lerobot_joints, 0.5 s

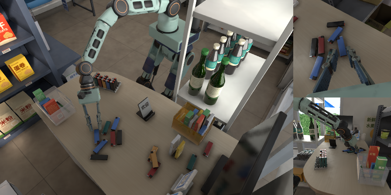R joints 9 73 36 57 5 33 -67, 775 241 40, 34 58 -74, 86 -50 0, 29. Torso joints 384. Base. Camera 923 775 866, -43 -47 -77, -74 67 0
{"j1.pos": 9.3, "j2.pos": 72.5, "j3.pos": 36.3, "j4.pos": 56.5, "j5.pos": 4.6, "j6.pos": 33.2, "j7.pos": -66.7, "grip.pos": 21, "t1.pos": 384.3, "forward.pos": 0.0, "left.pos": 0.0, "turn_left.pos": 0.0}

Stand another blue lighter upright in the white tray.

{"j1.pos": 9.1, "j2.pos": 73.0, "j3.pos": 36.3, "j4.pos": 56.2, "j5.pos": 4.5, "j6.pos": 33.2, "j7.pos": -66.7, "grip.pos": 19, "t1.pos": 384.3, "forward.pos": 0.1, "left.pos": -0.1, "turn_left.pos": 0.0}
